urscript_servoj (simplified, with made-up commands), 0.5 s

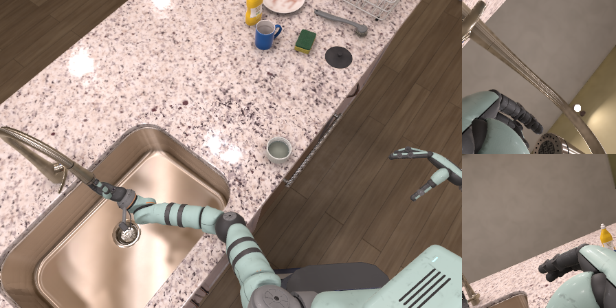R joints 53 73 -6 139 -97 57 -101, 305 -79 454, -20 90 -38, 97 25 8, 81, tips 13 -10 103, 18 89 104, 3 90 105. L joints 54 15 106 65 124 -60 39, 419 700 237, 14 24 96, -50 -82 28, 31, tips 13 -9 104, 13 -69 105, 6 -36 60. Torso joints 339. Camera 61 324 1190, 40 -3 -92, -6 -100 0
right: servoj([0.9337, 1.2809, -0.0971, 2.4303, -1.6958, 0.9905, -1.7689])
right: rq_move(0)
right: set_thumb([0.013, -0.010, 0.103])
right: set_index([0.018, 0.089, 0.104])
right: set_middle([0.003, 0.090, 0.105])
left: servoj([0.9422, 0.2633, 1.8474, 1.1278, 2.1618, -1.0555, 0.6850])
left: rq_move(157)
left: set_thumb([0.013, -0.009, 0.104])
left: set_index([0.013, -0.069, 0.105])
left: set_middle([0.006, -0.036, 0.060])
set_torso([0.339])

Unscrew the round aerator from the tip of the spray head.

right: servoj([0.9269, 1.2816, -0.0933, 2.4337, -1.6960, 0.9883, -1.7689])
left: servoj([1.0733, 0.4999, 2.2352, 0.6176, 2.5468, -1.5319, -0.2958])
left: rq_move(185)
left: set_thumb([0.013, -0.015, 0.104])
left: set_index([0.013, -0.064, 0.105])
left: set_middle([0.006, -0.036, 0.062])
set_torso([0.340])
